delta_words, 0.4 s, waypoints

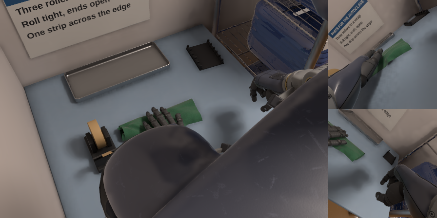R 242 706 579, -5 100 8, -51 -9 86, 12, tips 15 28 124, 15 66 125, 6 44 74, -10 41 66, -21 39 59. L -8 816 527, -19 90 39, 40 43 -81, 29, tips 56 -103 74, 27 -143 97, 5 -153 103, -18 -145 98, -40 -121 88. Base. Camera 1643, -3 78 62, 100 3 0

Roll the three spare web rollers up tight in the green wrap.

R right 1 up 1 near 1 tipaway 0 open 1t500500500i500500500m500500500r500500499l500500499 L right 18 up 16 near 40 tipaway 0 open 1i500500500m500499499r500501500l500498497 B499500500
